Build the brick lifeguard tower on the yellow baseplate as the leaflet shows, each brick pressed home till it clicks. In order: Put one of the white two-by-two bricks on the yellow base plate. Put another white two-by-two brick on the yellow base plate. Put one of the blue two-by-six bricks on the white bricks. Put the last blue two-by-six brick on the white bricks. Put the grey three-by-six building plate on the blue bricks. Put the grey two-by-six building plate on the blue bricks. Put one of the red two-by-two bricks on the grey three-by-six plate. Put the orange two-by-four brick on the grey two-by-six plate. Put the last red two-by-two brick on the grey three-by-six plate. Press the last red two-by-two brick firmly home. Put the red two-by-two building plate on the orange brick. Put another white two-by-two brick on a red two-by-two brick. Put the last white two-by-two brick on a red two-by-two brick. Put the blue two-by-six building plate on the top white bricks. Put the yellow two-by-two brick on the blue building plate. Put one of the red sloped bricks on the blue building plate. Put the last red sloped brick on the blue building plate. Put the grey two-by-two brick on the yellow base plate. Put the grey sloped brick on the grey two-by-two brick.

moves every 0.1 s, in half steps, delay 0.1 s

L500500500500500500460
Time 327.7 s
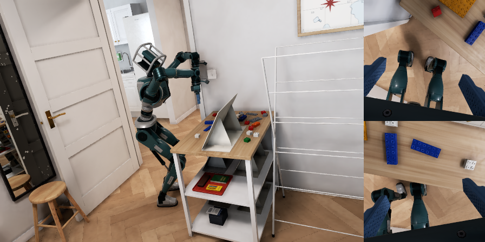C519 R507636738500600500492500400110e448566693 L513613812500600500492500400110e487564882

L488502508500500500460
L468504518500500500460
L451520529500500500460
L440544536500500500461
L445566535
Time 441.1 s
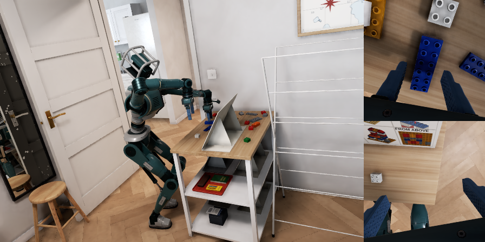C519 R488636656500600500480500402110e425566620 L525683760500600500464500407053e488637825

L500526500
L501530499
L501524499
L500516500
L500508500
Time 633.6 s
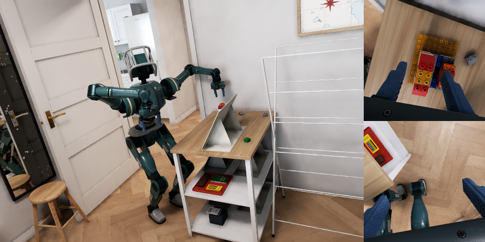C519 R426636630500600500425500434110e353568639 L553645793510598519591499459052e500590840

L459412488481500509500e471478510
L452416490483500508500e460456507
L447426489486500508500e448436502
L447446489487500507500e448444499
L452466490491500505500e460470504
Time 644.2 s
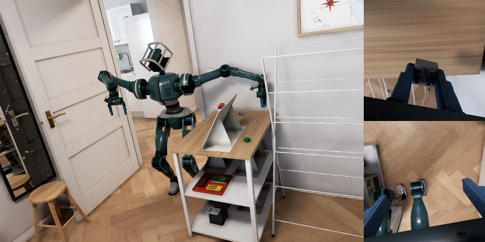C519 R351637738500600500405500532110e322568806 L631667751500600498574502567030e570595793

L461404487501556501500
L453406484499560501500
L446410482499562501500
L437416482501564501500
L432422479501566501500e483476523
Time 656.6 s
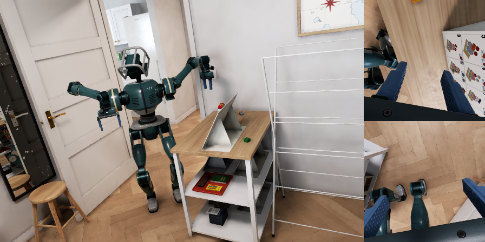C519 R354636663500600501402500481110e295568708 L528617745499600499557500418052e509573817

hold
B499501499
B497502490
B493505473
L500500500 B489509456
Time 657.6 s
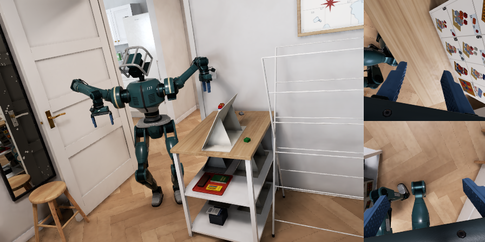C519 R335636686500600500400500505110e289568740 L523617725499600499537499407052e521573801

B496503484
hold
hold
hold
hold
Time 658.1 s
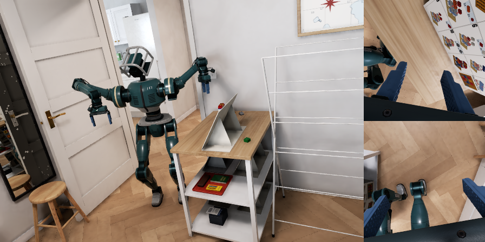C519 R332637690500600500400500509110e288568750 L521617721499600499533499406052e524573796

hold
hold
L528494510500482500500
L556488519500464500500
L571498527500448500500
L577512530500438500500
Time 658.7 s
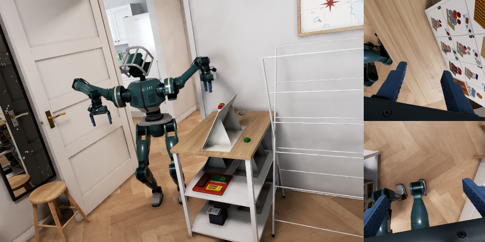C519 R332636690500600500400500509110e288568750 L527615723498600499545499411052e522572798

L574518530500432500500
L567520531500430500500
L560520529501430499500e495500510
L555520528501430499500e502510509
L551520529500432500500e498504507
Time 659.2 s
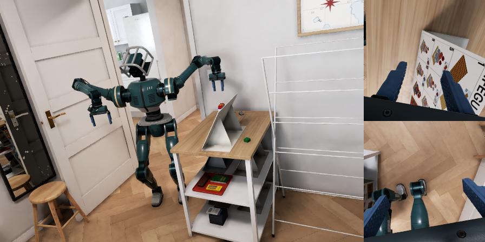C519 R332636690500600500400500509110e288568750 L546620731498600498589501455052e520571802

L548522529500432500500e493494504
L546520529501430499500e493490501
L543522529501430499500
L540522529500432500500
L538522530500432500500
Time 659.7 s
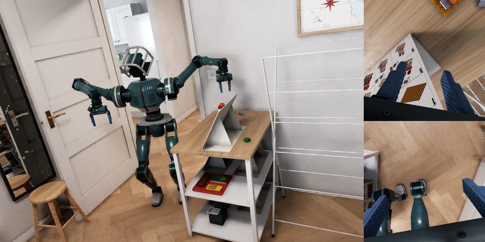C519 R332636690500600500400500509110e288568750 L560626739499600498598501520052e519570803

L537522531501430499500
L534524531501430499500
L533524532500432500500
L531524534500432500500
L530526535500430500500
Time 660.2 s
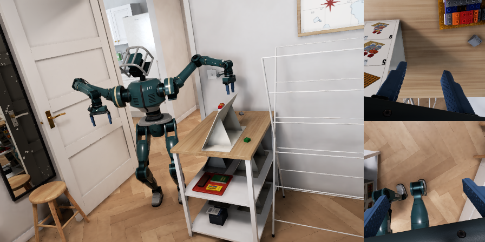C519 R332637690500600500400500509110e288568750 L570632747500600498565502576052e518568801

L528526534501430499500
L526526534501432499500
L524528535500432500500
L525530536500430500500
L524530535500432500500e506504495
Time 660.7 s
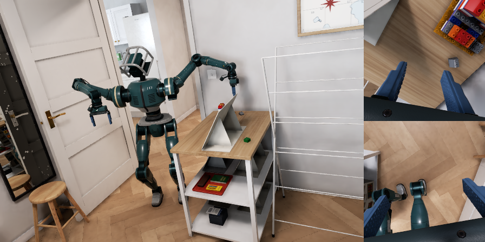C519 R332637690500600500400500509110e288568750 L577640757500600498504502600052e518566799

L523532536500432500500e507506496
L521532538501430499500e507506493
L521534538501430499500e506500483
L520536536500432500500e509500478
L520540536500432500500e513508482
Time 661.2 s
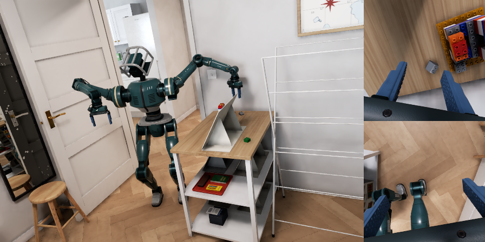C519 R332637690500600501400500509110e288568750 L584649767501600499441501581052e520567797

L518544538500432500500e516514488
L518546538500432500500e518518487
L518550538501430499500e520524487
L518558535501430499500
L516564532500432500500
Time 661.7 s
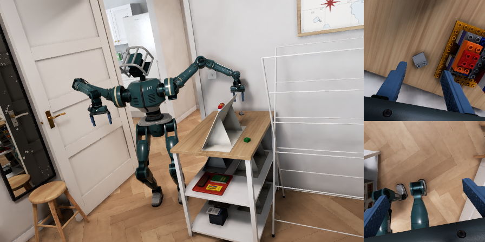C519 R332637690500600501400500509110e288568750 L589661777501600499404501527052e524572793

L513572529500436500500
L509572522500444500500
L507564513501456499500
L503548506501470499500
L500526503500486500500
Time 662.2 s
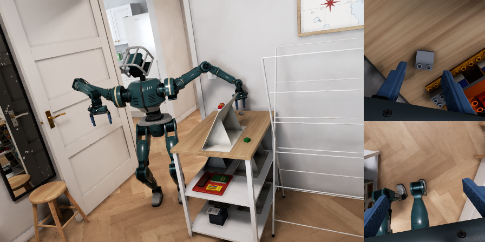C519 R332636690500600500400500509110e288568750 L593680783500600499404500472052e531582788

L500508500500496500500
hold
hold
L500514500
L500528500
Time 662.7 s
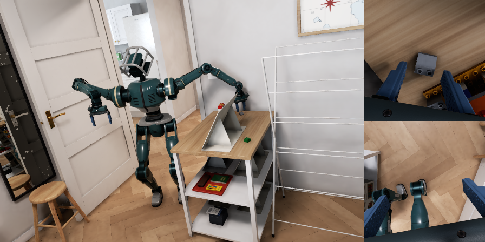C519 R332636690500600500400500509110e288568750 L593683784500600500406500465052e532584787

L499530499
L499524499
L497516500
L500510500500500500460
L500504500500500500460
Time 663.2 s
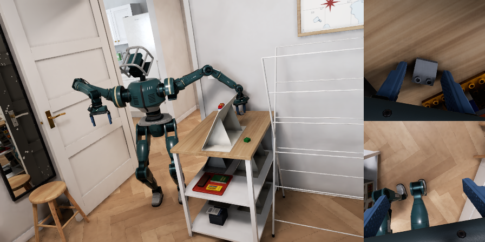C519 R332636690500600500400500509110e288568750 L592690783500600500406500465052e533588786

L500502500500500500460
L499500501500500500460
L500500500500500500465
hold
L500494500
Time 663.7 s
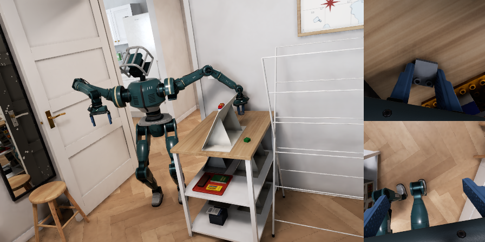C519 R332636690500600500400500509110e288568750 L592691783500600500406500465030e533589786

L498472491497498494500
L494448481492492488500e476446522
L491432476491478481500e465426521
L487430474490464477500e457416507
L485440481491456476500
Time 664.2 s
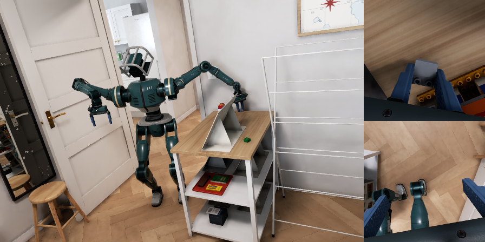C519 R332636690500600500400500509110e288568750 L591681780509600496410506458030e529578789

L486456494494452476500
L489466502495450474500
L490472507497450476500
L491476511497450476500e482464430
L491480514497450476500e485474422
